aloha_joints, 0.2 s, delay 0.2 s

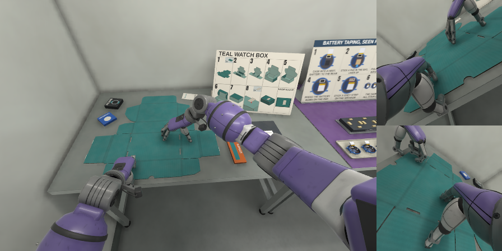R joints 57 23 -40 63 71 -64 -54, 549 -107 865, 1 2 -100, 38 92 2, 96, tips 15 -12 123, 21 106 124, 3 108 125, -13 107 122. L joints 16 19 -28 111 1 -59 24, 442 92 851, 17 -4 -99, -96 21 -17, 24, tips 17 -20 107, 17 -73 108, 6 -43 74, -10 -40 67. Torso joints 511. Base. Head -17 46. Camera 112 -24 1407, 67 -21 -72, -29 -96 0
[0.287, 0.338, -0.484, 1.937, 0.022, -1.038, 0.414, 0.25, 0.017, -0.020, 0.107, 0.017, -0.073, 0.108, 0.006, -0.043, 0.074, -0.010, -0.040, 0.067, 0.993, 0.399, -0.703, 1.099, 1.239, -1.121, -0.943, 1.00, 0.015, -0.012, 0.123, 0.021, 0.106, 0.124, 0.003, 0.108, 0.125, -0.013, 0.107, 0.122, 0.511, 0.000, 0.000, 0.000, -0.299, 0.800]

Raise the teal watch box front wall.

[0.304, 0.330, -0.485, 1.917, 0.023, -1.032, 0.412, 0.22, 0.018, -0.023, 0.106, 0.016, -0.073, 0.108, 0.006, -0.043, 0.074, -0.010, -0.040, 0.067, 0.997, 0.394, -0.710, 1.086, 1.233, -1.125, -0.944, 1.00, 0.015, -0.011, 0.124, 0.021, 0.106, 0.124, 0.004, 0.105, 0.126, -0.013, 0.107, 0.122, 0.510, 0.000, 0.000, 0.000, -0.299, 0.800]
